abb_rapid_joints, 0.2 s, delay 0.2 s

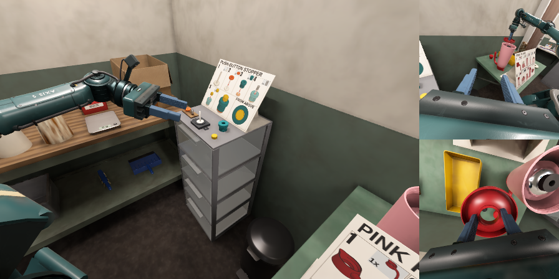R joints 121 68 -110 89 -79 99 -154, 452 -430 293, 0 0 -100, 10 99 0, 51. L joints 82 83 -80 99 -19 60 -79, 457 275 348, 26 -93 -25, -96 -27 -1, 54. Torso joints 417. Base. Head 24 36. Camera 109 35 560, 74 33 -59, 40 -91 0
T_ROB_R: MoveAbsJ [120.5,68.5,-110.2,89.4,-79.4,98.6,-154.3], vmax, fine, tool0;
T_ROB_R: g_MoveTo 50.7;
T_ROB_L: MoveAbsJ [81.7,82.7,-79.6,99.1,-18.8,59.8,-79.4], vmax, fine, tool0;
T_ROB_L: g_MoveTo 54.4;
Set_torso [417.2];
Set_base [0.0,0.0,0.0];
Set_head [23.8,36.4];

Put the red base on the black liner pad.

T_ROB_R: MoveAbsJ [121.6,65.3,-107.1,93.1,-76.6,101.1,-158.1], vmax, fine, tool0;
T_ROB_R: g_MoveTo 40.9;
T_ROB_L: MoveAbsJ [76.7,75.7,-80.8,103.9,-20.2,51.5,-82.8], vmax, fine, tool0;
T_ROB_L: g_MoveTo 110.0;
